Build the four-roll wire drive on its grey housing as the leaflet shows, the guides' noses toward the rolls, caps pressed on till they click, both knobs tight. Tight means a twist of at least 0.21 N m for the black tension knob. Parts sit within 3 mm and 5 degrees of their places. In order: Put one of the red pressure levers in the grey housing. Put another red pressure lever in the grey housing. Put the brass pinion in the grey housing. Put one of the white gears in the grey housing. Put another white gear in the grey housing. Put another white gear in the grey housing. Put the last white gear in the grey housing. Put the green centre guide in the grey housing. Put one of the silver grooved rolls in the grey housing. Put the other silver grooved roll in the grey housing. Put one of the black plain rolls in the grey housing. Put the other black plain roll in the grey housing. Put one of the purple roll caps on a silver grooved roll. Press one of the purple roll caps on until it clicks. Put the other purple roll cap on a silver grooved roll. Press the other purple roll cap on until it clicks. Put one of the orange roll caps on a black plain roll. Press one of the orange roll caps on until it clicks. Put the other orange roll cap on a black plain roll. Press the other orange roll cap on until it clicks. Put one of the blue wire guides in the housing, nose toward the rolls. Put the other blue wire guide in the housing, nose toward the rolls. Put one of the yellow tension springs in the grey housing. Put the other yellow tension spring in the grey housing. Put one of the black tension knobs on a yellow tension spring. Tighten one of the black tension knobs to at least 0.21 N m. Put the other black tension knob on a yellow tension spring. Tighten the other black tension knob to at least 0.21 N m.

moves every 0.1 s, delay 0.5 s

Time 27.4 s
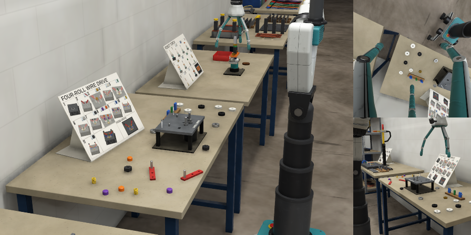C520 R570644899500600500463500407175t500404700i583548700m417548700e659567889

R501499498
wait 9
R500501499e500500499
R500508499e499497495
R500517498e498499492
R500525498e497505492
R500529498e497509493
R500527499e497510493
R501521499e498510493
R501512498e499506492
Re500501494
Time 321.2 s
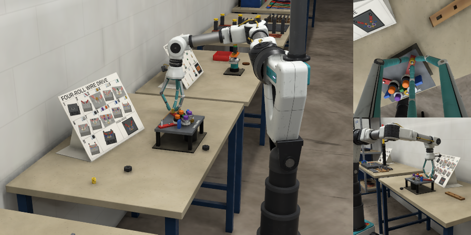C520 R493700819494600499597507523022t500482700i516508700m485509699e586611814

R469495444500494499500
R468499443500495499500
R469502442501495499500
R469503442500495500500
R469506442500494500500
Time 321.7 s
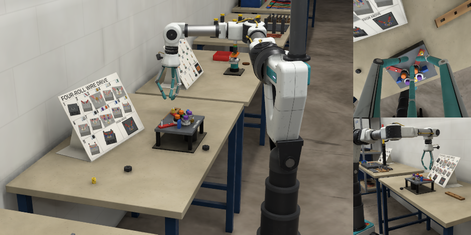C520 R487683809495600498596506528024t500481700i516509700m484509699e581612814

R469508443500494500500e452512486
R469510443500494500500e452511483
R469511443500495500500e452511480
R470513443501495500500e452511477
R470514444501495500500e453512474
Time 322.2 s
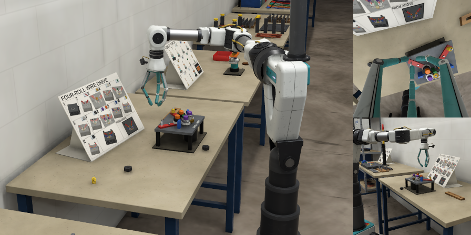C520 R472683784496600499593504536024t500481700i516509700m484509699e560618812

R470513444500494500500
R470513444500495500500
R470514444500495500500
R470514444500495500500
R470514444500494500500
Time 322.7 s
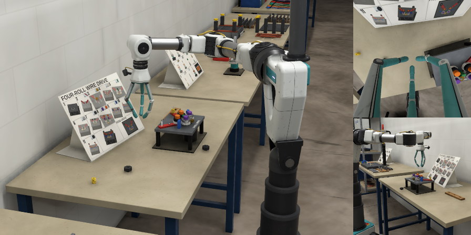C520 R458688759497600499590503544024t500481700i516509700m484509699e537623804

R470513444501494500500
R470513444501495500500
R470514443500495501500
R470515444500495501500
R471516445500494501500
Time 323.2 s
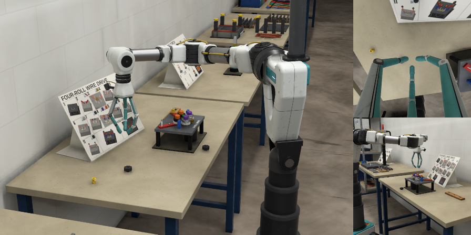C520 R444695734499600499586502551024t500481700i516509700m484509699e515629788

R474520450501495500500
R478526457501495501500
R484530468500496501500
R490531480500497501500
R495527490
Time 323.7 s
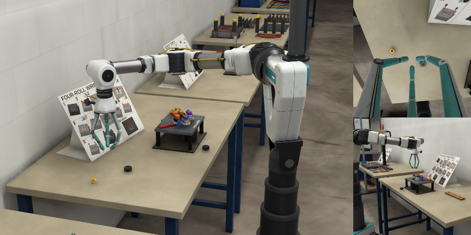C520 R429702709500600499581501559024t500481700i516509700m484509699e498633766

R498521495500499501500
R501514497
R501508499
hold
R501501500
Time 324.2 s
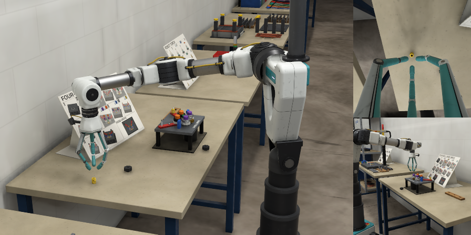C520 R419715691501600500577499564024t500481700i516509700m484509699e490637745

hold
hold
hold
hold
hold
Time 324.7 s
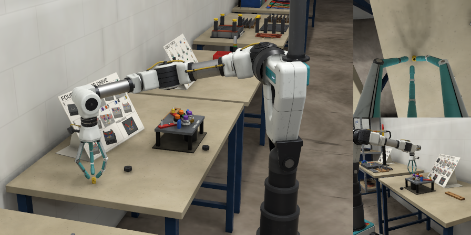C520 R419721690500600500576500565024t500481700i516509700m484509699e490640743

hold
R502498500
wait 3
R502501502
R502503505
R502509505
R502512503
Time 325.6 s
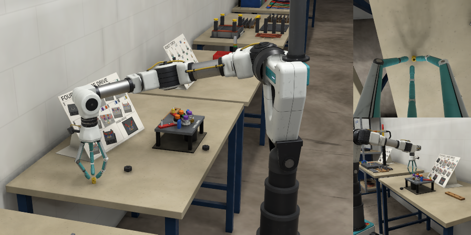C520 R419722690500600500576500565024t500481700i516509700m484509699e490640743

R502512500
R501507499
R501503499
hold
hold
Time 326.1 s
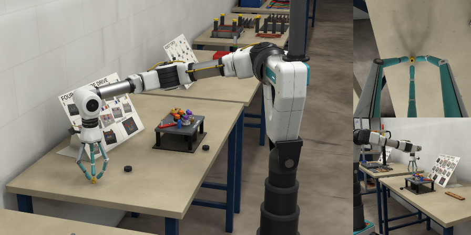C520 R419724692500600500576500565024t500481700i516509700m484509699e491641744

hold
Rt500503500i497499500m502499500
Rt500505500i495497500m504498500
Rt500505500m504498500
Rt500505500i495497500m504498500
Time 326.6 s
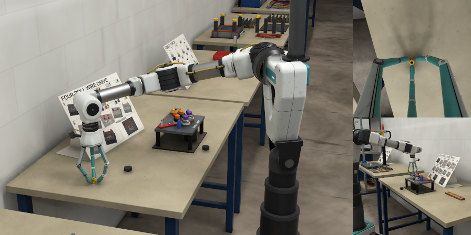C520 R419727692500600500576500565024t500481700i516509700m484509699e491643744

Rt500505500i495497500m504498500
Rt500501500i498499500m500499500
Rt500505498i494496497m506496498
Rt500509496i488493494m511493495
R501497499t500511495i486491493m515492493
R502492500m514492494
R504485503t500508497i488493495m511494495
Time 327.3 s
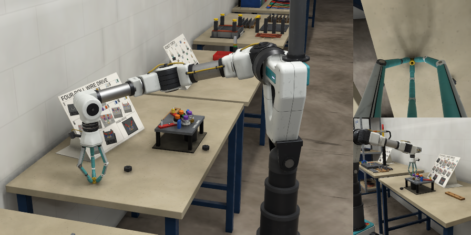C520 R419727692500600500576500565013t500487700i511507700m488507700e491643744

R511479513500501500500t500507498i490495496m508495497
R518475523500502500500
R527475536500503500500m509494497
R533476544500503500500
R537478549500504499500
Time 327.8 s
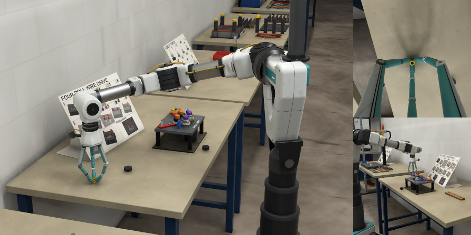C520 R419726692500600500576500565010t500489698i510505699m490506699e491642744

R538479550500504499500t500508498i488494496m511493496
R538480550500504499500t500509497i487493495m513492495
R537480550500503499500t500510497i486492495
R537480550500503499500
R537480550500503499500
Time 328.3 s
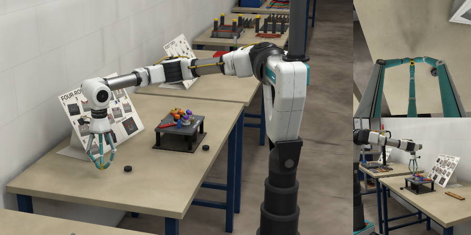C520 R427717704499600500578501563011t500488699i510506699m489507699e497639761

R537480550500504499500t500506498i490495496m509494496
R537480550500504499500
R538480550500504499500
R538480550500504499500
R538480550500504499500
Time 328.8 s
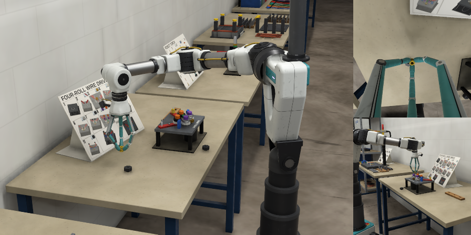C520 R444708727499600500581501558010t500489699i510506699m490506699e513634785

R537480549501503499500
R535481547501503499500
R533483544500503499500
R529486538
R524490532500502500500
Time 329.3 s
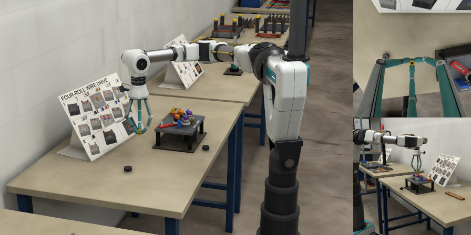C520 R461700750499600500585501553011t500488699i510506699m489506699e534628802

R518497523
R512502516
R507505508
R503505502
hold
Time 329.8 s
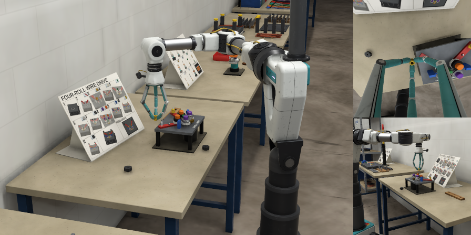C520 R476692771500600500587500549011t500488699i510506699m489506699e556620811

R501501499
hold
hold
hold
R501500499
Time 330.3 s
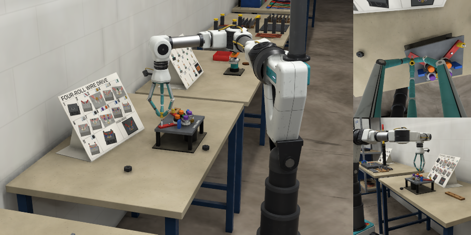C520 R481693779500600500588500548011t500488699i510506699m489506699e563618813

R501502499
R501504499
R501505499
R501505499
R501505499
R501504499
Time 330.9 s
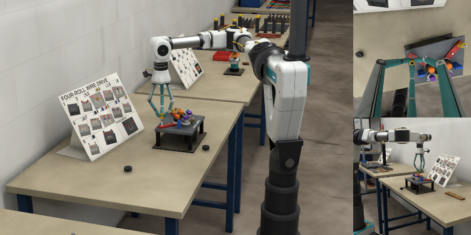C520 R481694779500600500588500548011t500488699i510506699m489506699e563618813

R501504499
R501505499
R501505499
R501505499
R501505499i490494496m510495497
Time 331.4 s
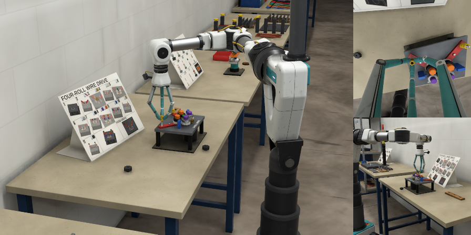C520 R481697779500600500588500548011t500488699i510506699m489506699e563618813

R501505499
R501505499
R502504499
R502504499
R501503499
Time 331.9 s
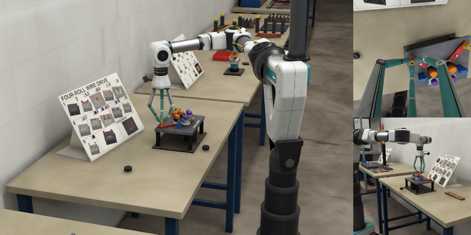C520 R481700779500600500588500548011t500488699i510506699m489506699e563618813

R501502499
hold
hold
Rt500505499i492496497m507496497
R501500499t500502500i497499499m502499499
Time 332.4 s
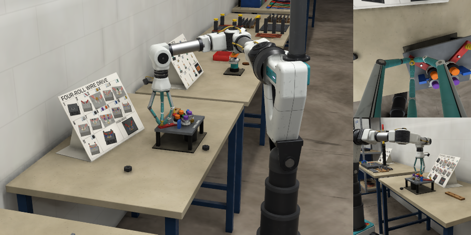C520 R481702779500600500588500548011t500488699i510506699m490507699e563618813

Rt500499500i501500500m499500500
R501499499i501501500m499501500
R501498499t500498499i501501500m498501500
R501496499t500498500i502501500m498501500
R501490499t500495500i506503500m495503500
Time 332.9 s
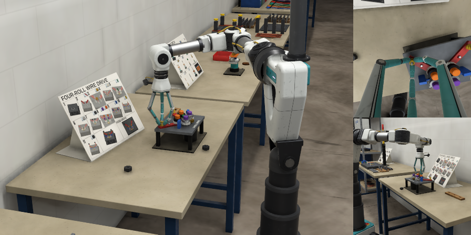C520 R481703779500600500588500548011t500488699i510506700m489507699e563619813

R502482499t500489500i510506500m491505500
R504471498500499500500t500491500
R508461497500498500500
R521457495500496500500
R535459492500495500500m499500500
R550471489500494500500e542488504
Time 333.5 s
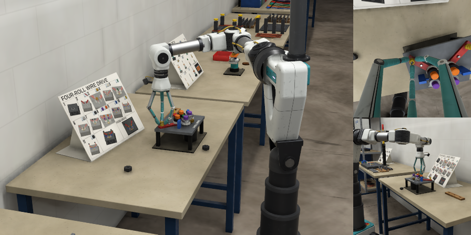C520 R481701779500600500588500548024t500482699i516509700m484510699e563618813

R559484487500493500500e550488502
R564495486500493499500
R565503486500493499500
R561516486500493499500
R555529488499493499500
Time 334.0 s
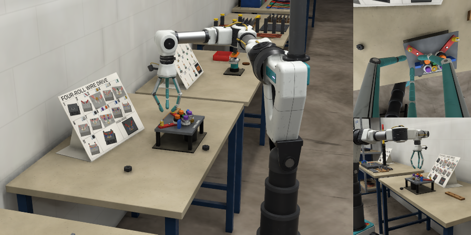C520 R489685777499600500585501552038t500475699i522513700m478513699e569615814

R545542490499493499500e538491492
R535550492499493499500e523495494
R522554494500494500500e507499498
R513554496500495500500e494501501
R505548498e486504503
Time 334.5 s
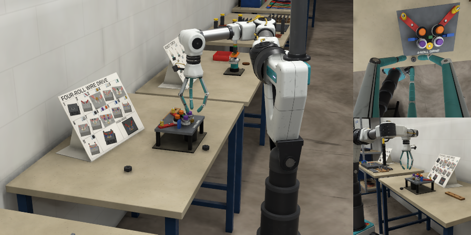C520 R517686772499600501579500561038t500475699i522513700m478513699e593609813

R502541499
R501531499
R501523499
R501514499
R500508499
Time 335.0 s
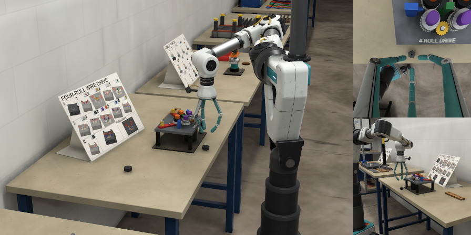C520 R529710769500600500573500569038t500475699i522513700m478513699e601606811

R501504499
hold
hold
hold
hold
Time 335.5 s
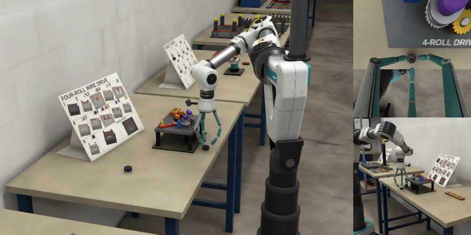C520 R529722769500600500572500569038t500475699i522513700m478513699e595608813

hold
R500499498
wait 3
R499500498
R498503497
R498507498
R499511498
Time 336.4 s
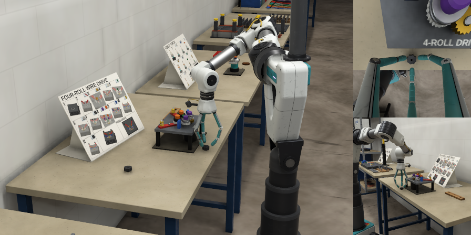C520 R529723769500600500573500569038t500475699i522513700m478513699e594608813

R500510499
R501506499
R501502499
R501500499
hold
hold
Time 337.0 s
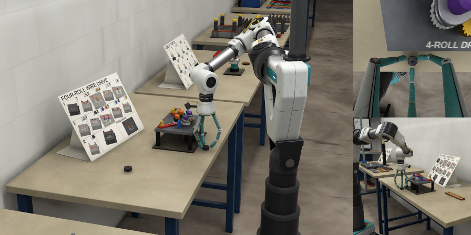C520 R528726768500600500572500569038t500475699i522513700m478513699e592609813

Rt500504501i495497500m504498500
hold
Rt500505500i495497500m504498500
Rt500506500i495497500m504498500
Rt500506500i495497500m504498500
Rt500501499i498499499m501499499
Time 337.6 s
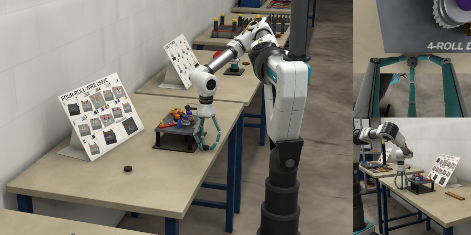C520 R528727769500600500572500569038t500475699i522513700m478513699e590610814

Rt500506497i491495496m508495497
Rt500511496i485492494m515492495
Rt500514496i481490493m519490494
Ri482490493
R501496499t500513496
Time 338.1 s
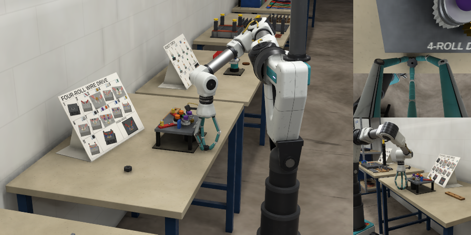C520 R528727769500600500572500569026t500482700i517509701m482511700e590610814

R501489499
R501478499
R500466499e521494497
R500455500500497500500e525494495
R499445500500490500500e526494494
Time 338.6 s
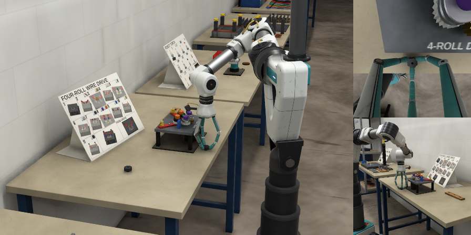C520 R528727769500600500572500569024t500483699i516509699m483510699e590610814

R497440504500480500500e526493494
R493439510500468500500e520494494
R487444519500460499500e513497497
R480450528500455499500e503499499
R474460536500454499500e496504502
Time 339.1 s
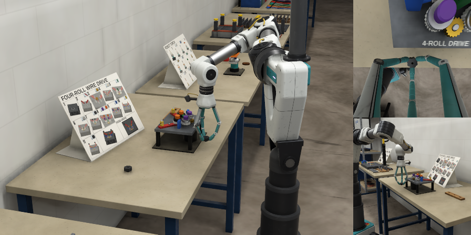C520 R528714769500600500571500570023t500483699i516509699m483510699e597608812

R469470543500454500500
R467480547500454500500
R465488549500454500500
R465495550501454500500
R464499551501454501500
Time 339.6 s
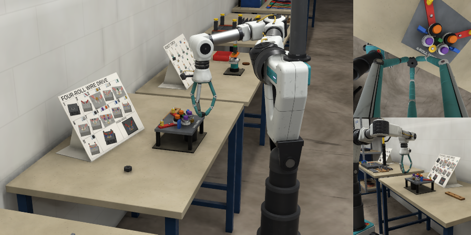C520 R522689777500600500524500597023t500483699i516509699m483510699e604606811

R466503549501455501500
R468507546501458501500e472512504
R473512539501463501500
R479517530501469501500
R487520519501478501500
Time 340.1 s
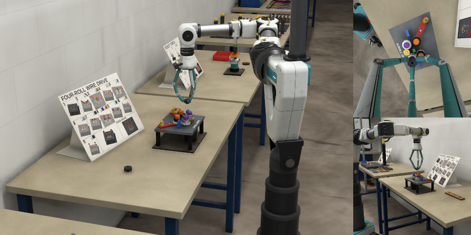C520 R507683799501600499454501589023t500483699i516509699m483510699e596608813

R494519510
R498514503501496500500
R500509500
R501505499
R501502499501500501500
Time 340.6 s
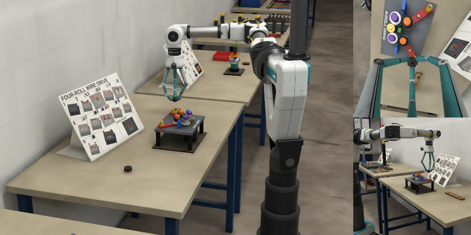C520 R494688818500600499413501549023t500483699i516509699m483510699e584612814

Rt500512496m518489493
R502499498
hold
R501499499
hold
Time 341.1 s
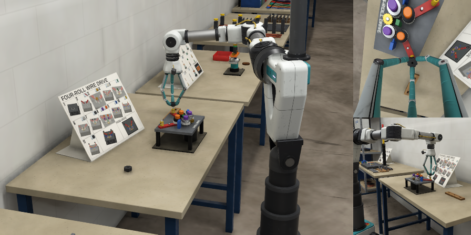C520 R493694820501600500410501543023t500483699i516509699m483510699e582612814

hold
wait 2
R502498498
R502499498
R502501498
R501503498
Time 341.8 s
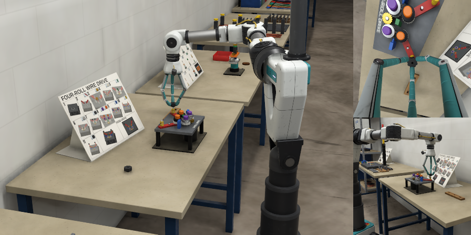C520 R493695820500600500410500543023t500483699i515509699m483510699e582612814

R501504498
R501503499
R501501499
hold
R501499499
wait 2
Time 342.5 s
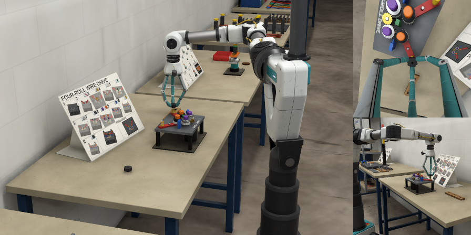C520 R493696819500600500410500543023t500483699i516509699m483510699e582612814

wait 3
R501499499500517500500t500514496i481489493m520490492
R500499499500534500500i480488492m522489491
R500499499500551500500t500515495i479488492m521488491
R500499499500560500500i478489492
R500499499500565500500
R500499500500566500500e498502500
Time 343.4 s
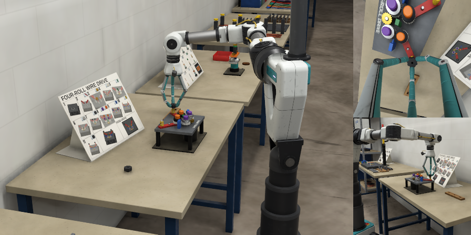C520 R493696819500600500410500544023t500483699i516509699m483510699e582612814

R500499500500567500500i478490492m520486492
R500499500500567500500
R500499500500567500500
R501499500500567500500e500501500
R501499500501567500500
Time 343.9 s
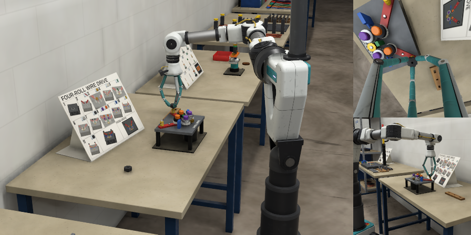C520 R493696819500600500473500596023t500483699i516508699m484511699e582611814

R501499500501567500500
R501499500500567500500
R501499500500567500500e500503501
R502499500500567500500
R502499500500567500500
